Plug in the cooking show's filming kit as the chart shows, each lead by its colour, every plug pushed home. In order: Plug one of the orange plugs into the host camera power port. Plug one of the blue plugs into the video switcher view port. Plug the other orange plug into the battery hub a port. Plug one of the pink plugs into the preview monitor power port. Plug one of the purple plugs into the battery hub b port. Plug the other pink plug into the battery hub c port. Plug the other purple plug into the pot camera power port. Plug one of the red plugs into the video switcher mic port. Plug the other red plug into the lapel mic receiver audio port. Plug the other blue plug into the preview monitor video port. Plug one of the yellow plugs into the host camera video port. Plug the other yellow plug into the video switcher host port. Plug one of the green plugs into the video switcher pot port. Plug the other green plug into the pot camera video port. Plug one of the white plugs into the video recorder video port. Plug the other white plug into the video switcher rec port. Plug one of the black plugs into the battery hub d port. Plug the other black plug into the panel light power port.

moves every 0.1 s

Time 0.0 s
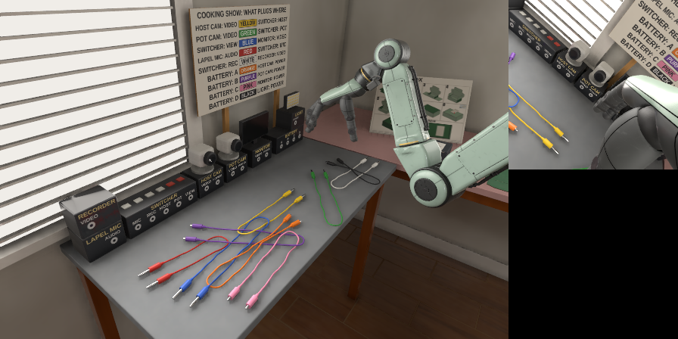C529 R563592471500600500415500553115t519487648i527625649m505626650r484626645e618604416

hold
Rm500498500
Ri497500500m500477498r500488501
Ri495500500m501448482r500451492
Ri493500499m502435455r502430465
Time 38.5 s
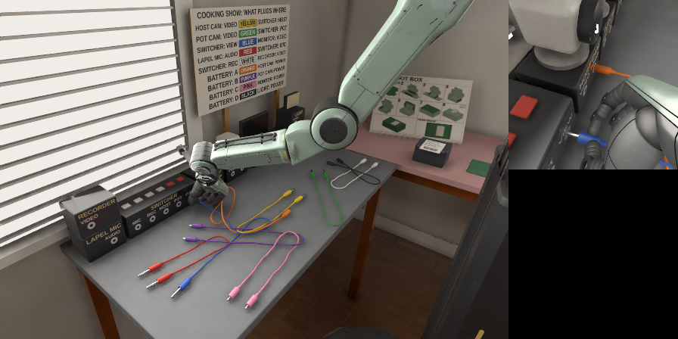C529 R460653466449586508563531572000t521542629i527567632m508555575r486552567e549564416

R491498505t503519490i501480487
R492500505t504521489i503479486
R492499506t505523487i505477484
R491499507i505476483
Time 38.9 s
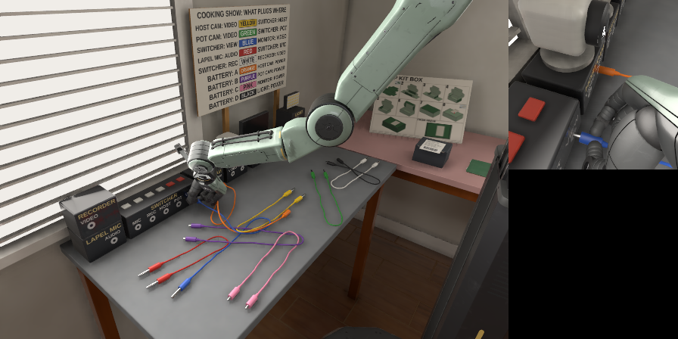C529 R458653467449586508562531572000t520543629i524567632m508555575r486551567e547563417

R490499507
R489499507
R490499507
R492499506
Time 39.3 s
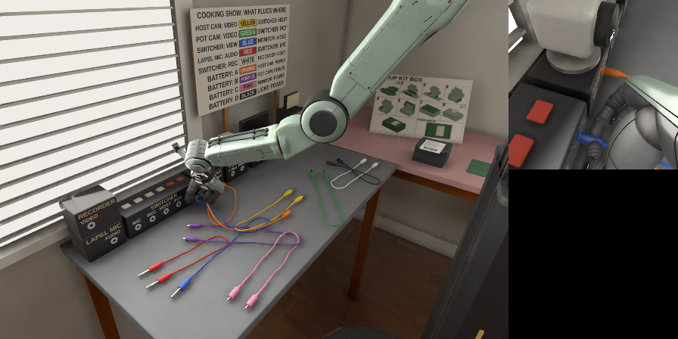C529 R457653469449586508563531572000t520542628i525567632m508555575r486551567e544561418

hold
R495499503
R496499502
R497500502
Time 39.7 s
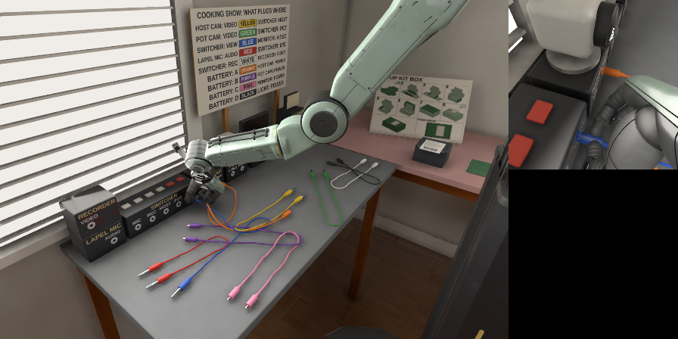C529 R457653469449586508563531572000t520542629i525567632m508555575r486551567e544561418

hold
hold
R497500501t502512494i502487493
R498500501t499500500i500499500
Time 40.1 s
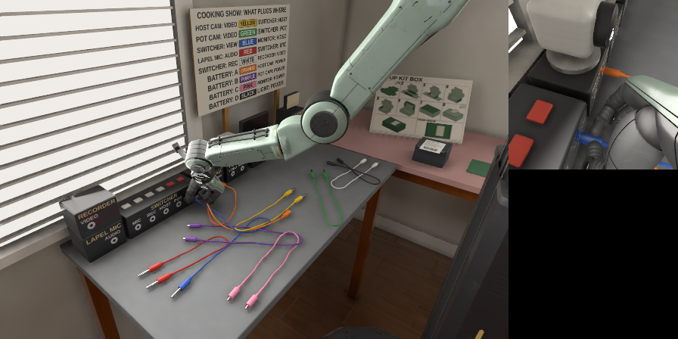C529 R457653469449586508563531572000t520542629i524567632m508555575r486551567e544561418

R499501500t500499500i500501500
R499501500
Rt500499500i500501500
R500499500i500501500
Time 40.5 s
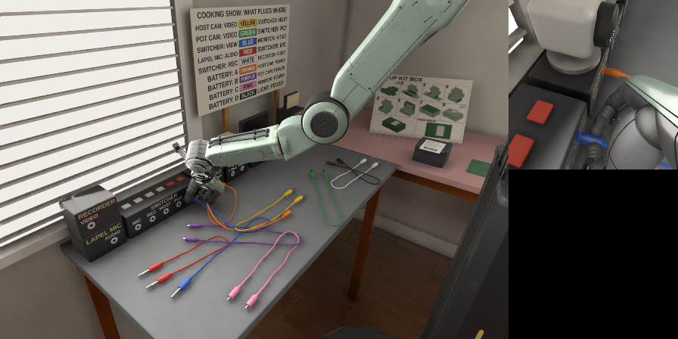C529 R456653469449586508562531572002t519540629i524569632m508555575r486551567e545562417

R500495499t501495500i500505500m500500501r500500501
R501490499500498500500t502491500i499511498m500499506r500498506
R504485497500493500500t502494500i499508498m500497509r500497508
R508483495501487500500t502498500i499504499m500498509r500497508
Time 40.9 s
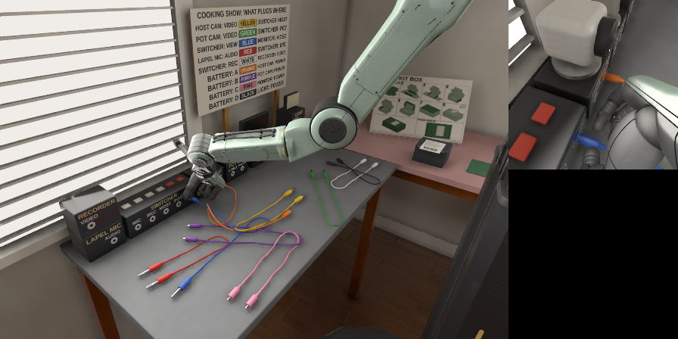C529 R458648467448586504557531577013t521533629i524578631m508552582r486549574e550564416

R511485494502480500500t501502500i500499500m500499508r500499506
R512488493503474500500r500500504
R514492494503472500500i500499500m500500503
R514495495502471500500m500500502
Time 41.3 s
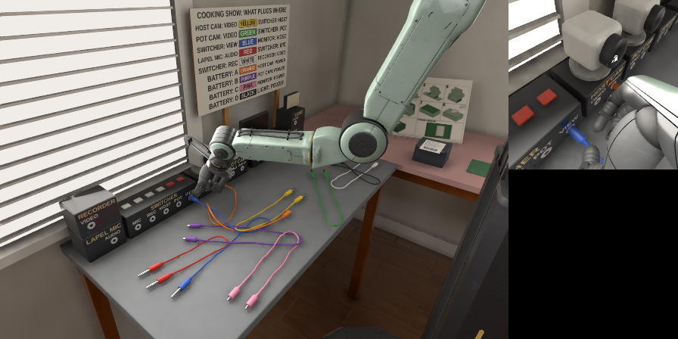C529 R463643464451586487523527594010t522535629i524577631m508552588r486548579e566571413

R513497496502473500500r500500501
R512498496502474501500
R511499497502475501500
R511499498502476501500
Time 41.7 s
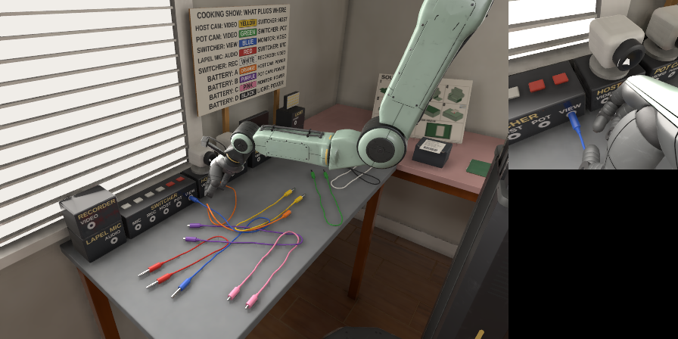C529 R469642462459587471484524596010t522535629i523577631m508552590r486548580e577574412

R510499498502476501500
R511501497502477501500
R510500498502477501500
R510500498501477501500
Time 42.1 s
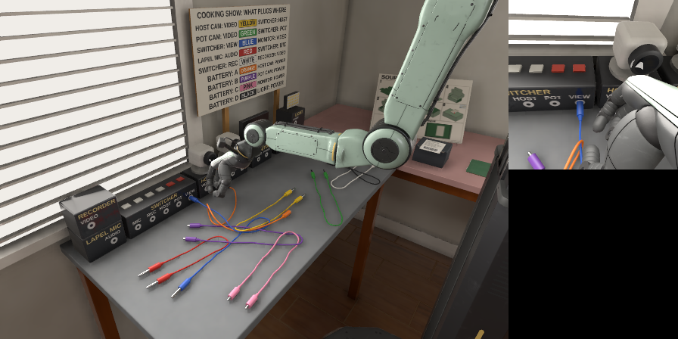C529 R474642460470587461451521584010t522535629i523577631m508552590r486548580e581575412

R510501497501477501500
R510501497501476501500
R511501497501476502500
R511500497500475503500
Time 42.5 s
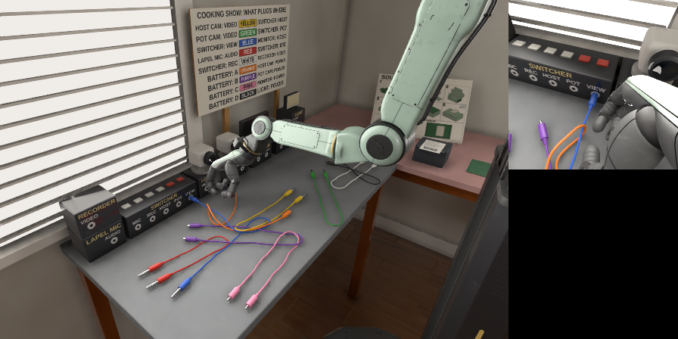C529 R479643458484587454423518561010t522535629i523577631m508552590r486548580e580574415

R512501497500473503500
R512501497500472503500
R512501496499471503500
R512501495499471503500
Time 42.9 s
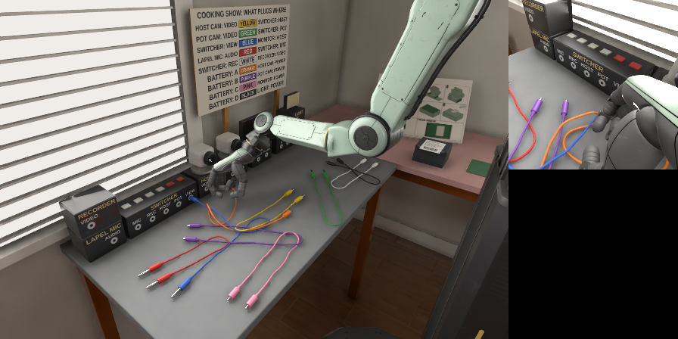C529 R485643456500587450403513522010t522535629i523577631m508552590r486548580e576572422

R513501496499471503500
R513500495498471503500
R513500495498471503500
R513501495499471503500
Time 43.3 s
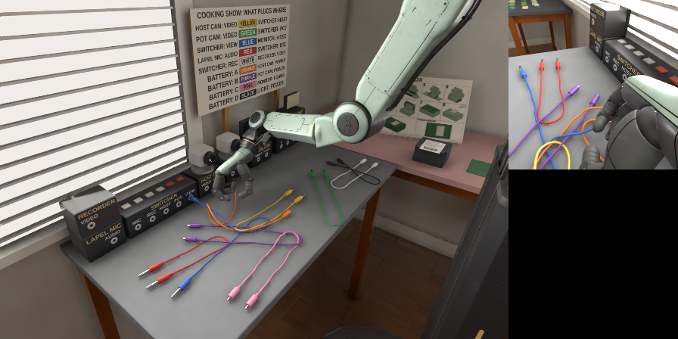C529 R492643454517586453403507478010t522535629i523577631m508552590r486548580e568568432

R513501495499471502500
R513500494498470501500
R513500493498470501500
R513500493499471501500
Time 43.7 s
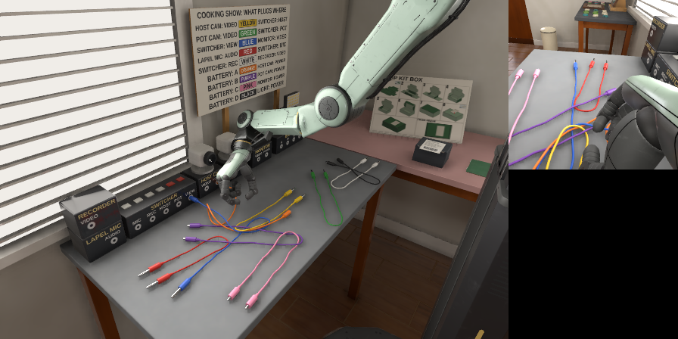C529 R498643452533587462422502438010t522535629i523577631m508552590r486548580e558561440

R514500494499471501500
R514500493499471501500
R514500493499470500500
R514500493499470500500
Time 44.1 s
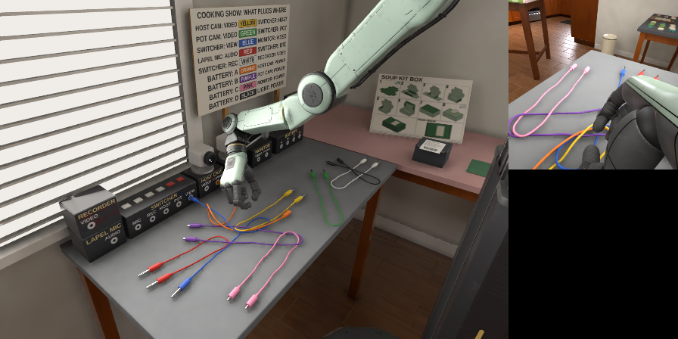C529 R505643450544587478457499410010t522535629i523577631m508552590r486548580e547554444

R513500493499471499500
R514500493499471498500
R515500493499470498500
R515500493499470498500
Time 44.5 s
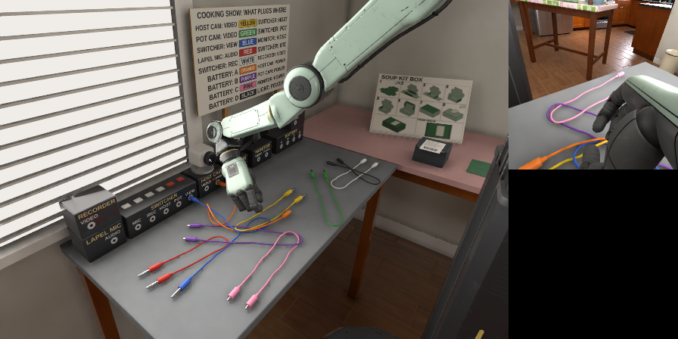C529 R512644448550586497500497400010t522535629i523577631m508552590r486548580e538550442

R515500493498471497500
R515501494498471496500
R514503495498471496500
R515504496499471495500
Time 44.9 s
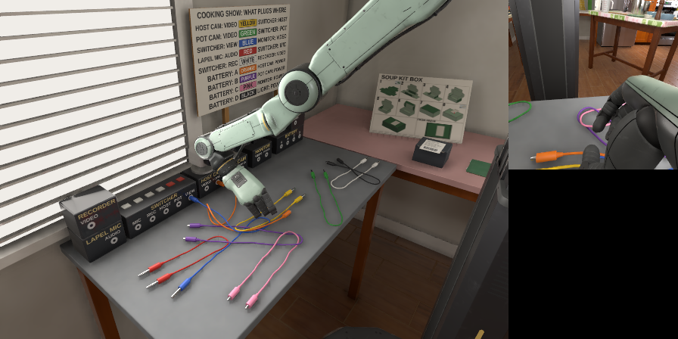C529 R518645446551584517543492410010t522535629i523577631m508552590r486548580e534550434

R514504498499473495500
R512505499499477496500
R509505501500483497500
R507505502500489498500
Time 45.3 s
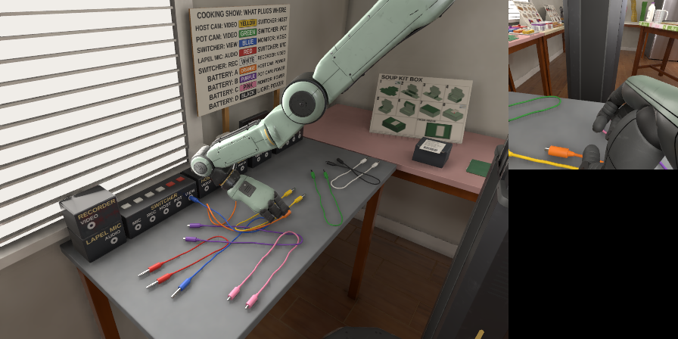C529 R523647447548582531568488428010t522535629i523577631m508552590r486548580e535553426

R503502502500494499500
hold
hold
hold
R502503503501500502500
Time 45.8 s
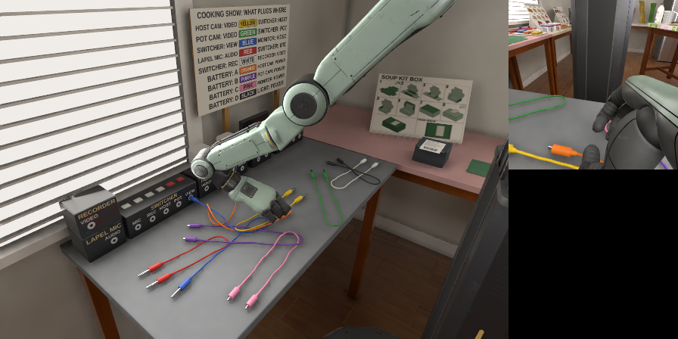C529 R523647447547582532570487430010t522535629i523577631m508552590r486548580e535554425

R506507508502499504500
R511510512502498506500
R513512514503496508500
R512514513503496509500
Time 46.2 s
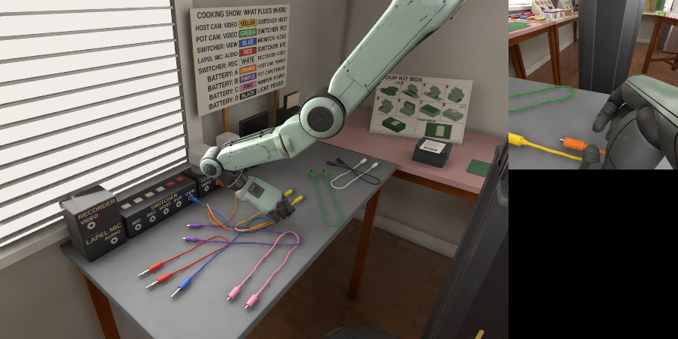C529 R527651452538585536573496432010t522535629i523577631m508552590r486548580e547562422

R510514510502496509500
R507512507501497507500
R504511504500498504500
R502510502500499502500
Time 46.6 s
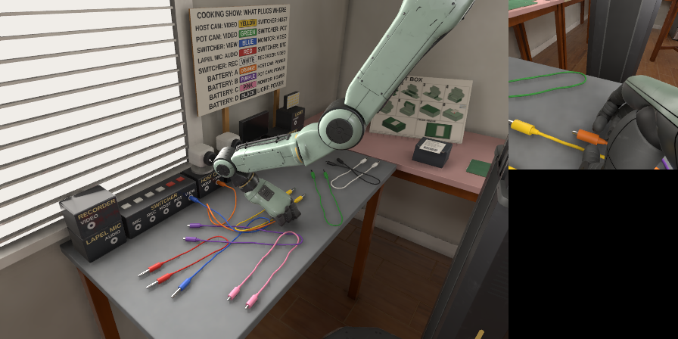C529 R529657456528588538576504435010t522535629i523577631m508552590r486548580e556567420

R502508502
R501504501
R500502500500499501500
hold
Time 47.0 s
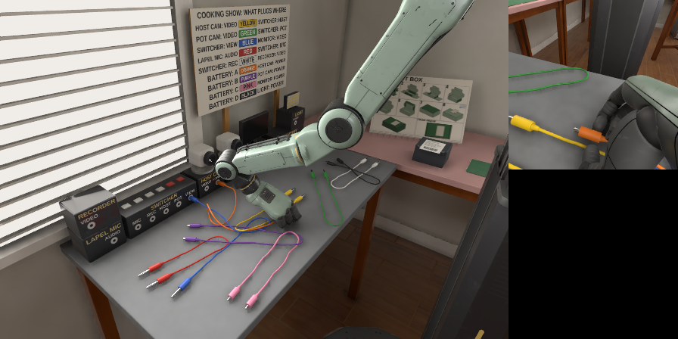C529 R530659456527588539576505436010t522535629i524577630m508552590r486548580e556566421

hold
hold
Rt500501500i499499501
R500501501t500504500i500496501
hold
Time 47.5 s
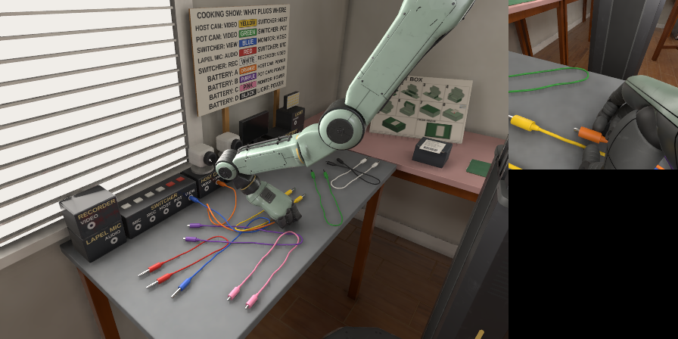C529 R530659456526588538577505436008t522536629i524576630m508552590r486548580e556567420

Rt500504500i500495500
Ri500495500
hold
Rt500502500i500501500
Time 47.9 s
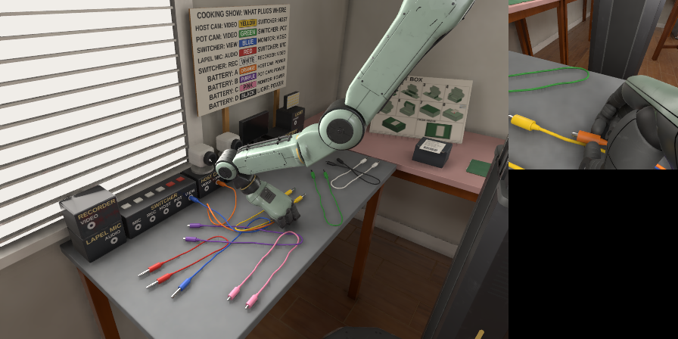C529 R530659456526588539577505436002t522540629i524570630m508552590r486548580e556567420

Rt500498500i500500501
Rt501507497i502492497m500500498r500500498
R501501500t502515492i503484492m500500496r500500496
Rt503523488i504479487
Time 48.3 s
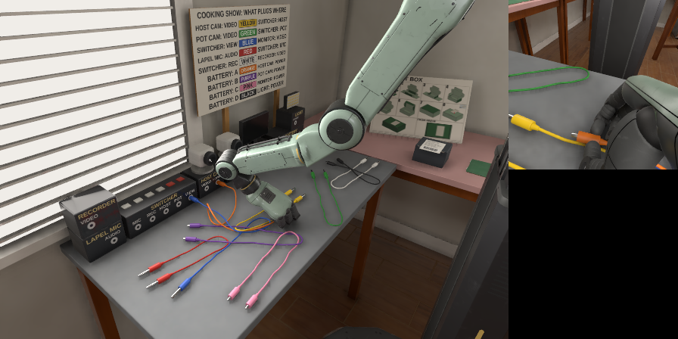C529 R530659456526588539577505436000t522541628i525567629m508552588r486548578e556567420

Ri504480488m500500496r500500496
Rt503521489i504482489m500500496r500500497
Rt502517492i503485492m500500496r500500497
Rt503520490i504482490m500500496r500501497
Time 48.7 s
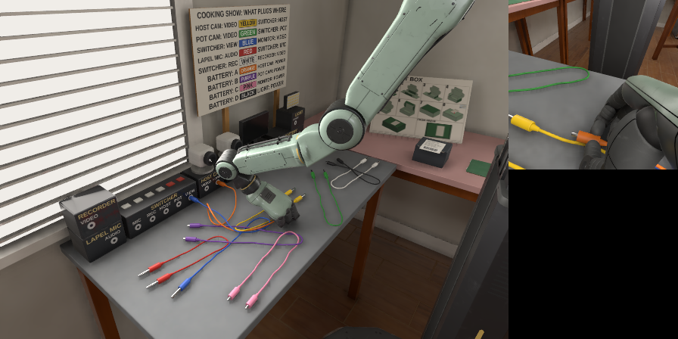C529 R530659456526588539576505436000t522541628i525567630m508552583r486548573e556567420

Rt503522488i504481488m500500496r500501497
Rt503523487i504479487m500500496r500501497
R500498500m500500497r500501497
R500495500501500500500m500501498
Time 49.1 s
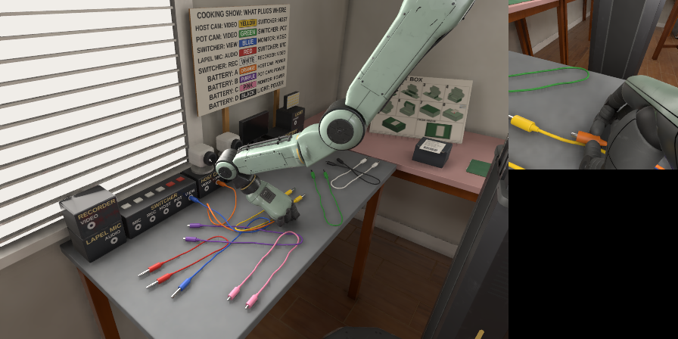C529 R530659456526588539576505436000t522542629i525567631m508552578r486550570e557567420

R500491500502500501500t503522487i504480487m500501498r500501498
R500487500503500501500t502518490i503483490m500501498r500501498
R501487499503500501500t501514493i502487493m500501497r500501498
R500489500503499502500m500501498r500502498
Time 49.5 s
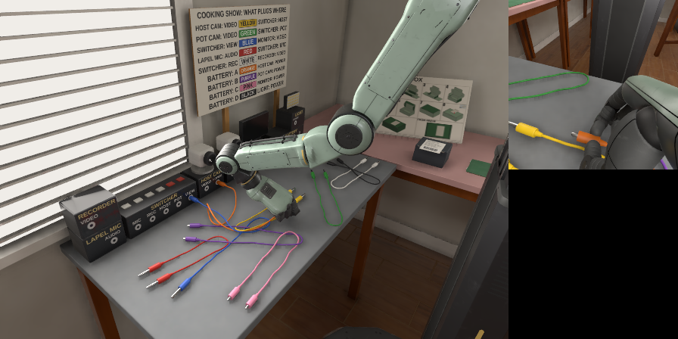C529 R530654456525587542576509436000t522542629i525567631m508554575r486551567e561569418

R500494500t502516492i503485491m500501500r500501500
hold
Rt502511494i502489494
hold
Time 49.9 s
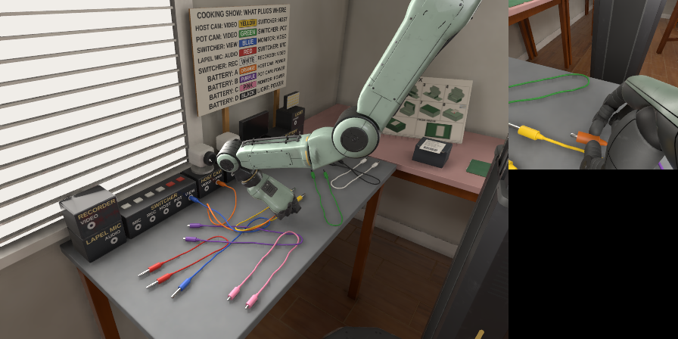C529 R530652456523587544577511437000t522542629i526567631m508555575r486552567e563570417

R500499501500501500500
R500497503502505501500
R500494506504510502500
R500493511505516503500
